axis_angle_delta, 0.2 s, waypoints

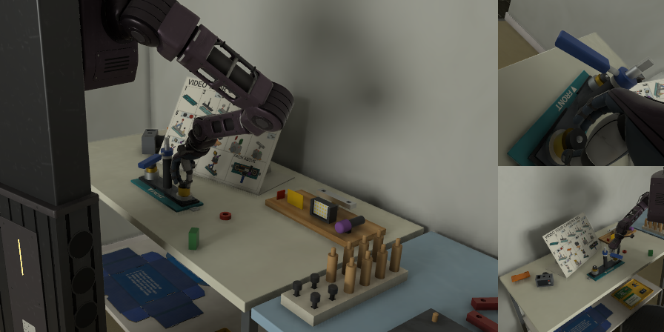R 331 -8 65, 0 -1 -100, 23 97 -1, 32, tips 13 17 105, 20 62 105, 5 62 105, -8 34 53, -18 33 47. Base. Camera -731 -972 636, 77 54 -34, 58 -81 3

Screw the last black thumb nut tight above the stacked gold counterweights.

position: 0.2 -0.2 0.1; rotation: 0.00 0.01 1.00 23.0; gripper: 3.3; thumb: 0.0 0.0 0.0; index: 0.0 0.0 0.0; middle: 0.0 0.0 0.0; ring: 0.0 0.0 0.2; little: 0.0 0.0 0.0
base: 0.0 0.0 0.0
